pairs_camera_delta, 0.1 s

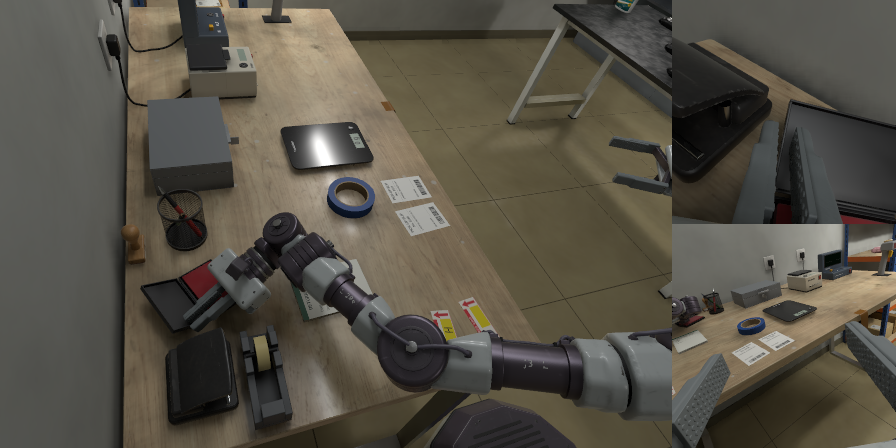R 599 -136 863, -95 -25 18, 31 -76 57, 104. L -251 175 695, -72 66 -22, -68 -61 40, 12. Camera 701, 13 -64 -76

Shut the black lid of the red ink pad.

R: position x=+0 y=+0 z=+0 rotation rx=+0.0 ry=+0.0 rz=+0.1 | L: position x=-1 y=+0 z=-1 rotation rx=+1.1 ry=+0.9 rz=-0.6
